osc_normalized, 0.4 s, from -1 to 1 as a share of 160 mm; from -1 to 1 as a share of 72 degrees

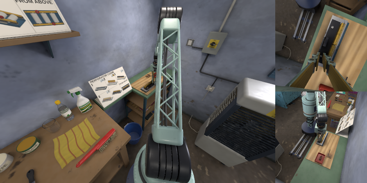R 532 -738 917, 0 0 -100, 97 24 0, 14. Base. Camera 36 147 1600, 50 -57 -65, -75 -66 0

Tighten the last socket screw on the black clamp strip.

[0.000, 0.000, 0.000, 0.000, -0.001, 0.495, 0.84, 0.000, 0.000, 0.000]
